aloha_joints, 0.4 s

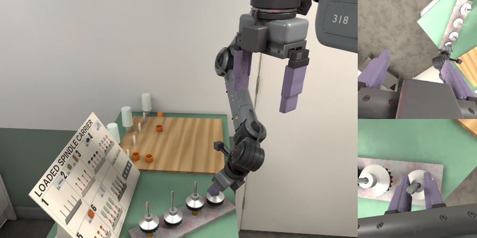R joints 5 37 -69 100 21 -91 -56, 266 -255 79, 12 -49 -87, -97 -23 0, 25. L joints 148 -1 -132 113 -30 39 -157, 392 -3 538, 0 0 -100, 0 -100 0, 94. Torso joints 741. Base. Camera 757 310 738, -47 -74 -47, -84 54 -1
[2.578, -0.019, -2.309, 1.977, -0.519, 0.681, -2.732, 1.00, 0.083, 0.651, -1.208, 1.741, 0.368, -1.594, -0.973, 0.26, 0.741, 0.000, 0.000, 0.000]

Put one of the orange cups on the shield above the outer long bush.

[2.577, -0.018, -2.309, 1.977, -0.519, 0.681, -2.732, 1.00, 0.090, 0.655, -1.216, 1.759, 0.368, -1.611, -0.968, 0.41, 0.741, 0.000, 0.000, 0.000]
